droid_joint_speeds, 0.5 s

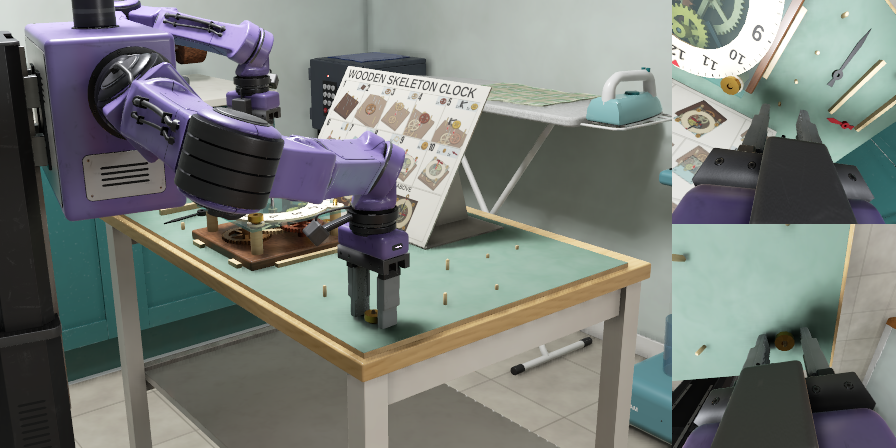R joints 128 93 33 135 -77 -93 56, 339 -330 23, 0 0 -100, 28 -96 0, 46. L joints 127 72 54 136 -52 -99 -55, 361 240 131, 0 0 -100, -58 82 0, 40. Torso joints 753. Base. Camera -139 -1334 501, 37 88 -30, 92 -40 -2

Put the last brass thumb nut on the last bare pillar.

[0.02, 0.02, 0.02, 0.01, 0.04, -0.05, 0.01, 1.00, 0.00, 0.00, 0.00, 0.00, 0.00, 0.00, 0.00, 0.57, 0.000, 0.000, 0.000, 0.000]
